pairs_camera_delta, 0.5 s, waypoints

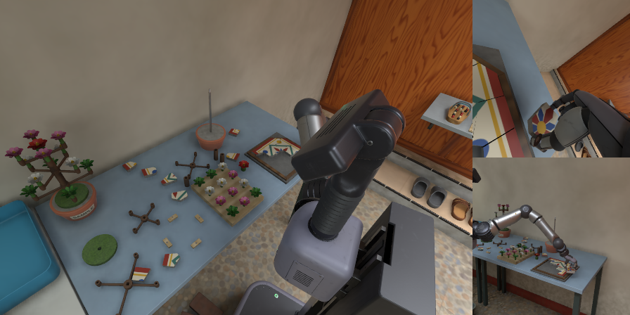R 384 -88 1271, -5 72 69, 37 -63 69, 33, tips 12 7 105, 13 69 105, 6 36 54, -8 34 49. Base. Camera 867, 5 -72 -69

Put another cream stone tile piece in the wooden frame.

position x=-61 y=+18 z=-22 rotation rx=-2.4 ry=+33.2 rz=+31.4 grip=-14 thumb thumb_x=+0 thumb_y=+16 thumb_z=-1 index index_x=+1 index_y=-15 index_z=-2 middle middle_x=+0 middle_y=+1 middle_z=-1 ring ring_x=+0 ring_y=+1 ring_z=-1 | base forward=+0 left=+0 turn_left=+0.0
